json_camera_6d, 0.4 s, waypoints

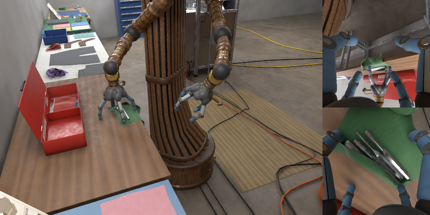R -255 32 1405, 4 86 51, 43 44 -78, 187, tips 0 -103 179, 103 0 179, 1 103 178, -102 0 179. L 137 9 1288, -52 64 56, 38 76 -53, 119, tips 0 70 179, 70 0 179, 0 -69 179, -69 0 179. Base. Camera 1599, -3 -86 -51
{"right": {"position": [-0.255, 0.032, 1.405], "rotation": [0.900, -0.248, 0.359, 0.435, 0.442, -0.784], "gripper": 0.187, "thumb": [0.000, -0.103, 0.179], "index": [0.103, 0.000, 0.179], "middle": [0.001, 0.103, 0.178], "ring": [-0.102, 0.000, 0.179]}, "left": {"position": [0.137, 0.009, 1.288], "rotation": [0.766, 0.064, 0.639, 0.376, 0.762, -0.527], "gripper": 0.119, "thumb": [0.000, 0.070, 0.179], "index": [0.070, 0.000, 0.179], "middle": [0.000, -0.069, 0.179], "ring": [-0.069, 0.000, 0.179]}, "base": [0.000, 0.000, 0.000]}

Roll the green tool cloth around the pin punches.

{"right": {"position": [-0.257, 0.037, 1.406], "rotation": [0.900, -0.245, 0.361, 0.435, 0.447, -0.781], "gripper": 0.195, "thumb": [0.000, -0.107, 0.178], "index": [0.107, 0.000, 0.179], "middle": [-0.001, 0.107, 0.179], "ring": [-0.105, 0.000, 0.179]}, "left": {"position": [0.137, 0.009, 1.288], "rotation": [0.766, 0.064, 0.639, 0.376, 0.762, -0.527], "gripper": 0.119, "thumb": [0.000, 0.069, 0.179], "index": [0.069, 0.000, 0.179], "middle": [0.000, -0.070, 0.179], "ring": [-0.069, 0.000, 0.179]}, "base": [0.000, 0.000, 0.000]}
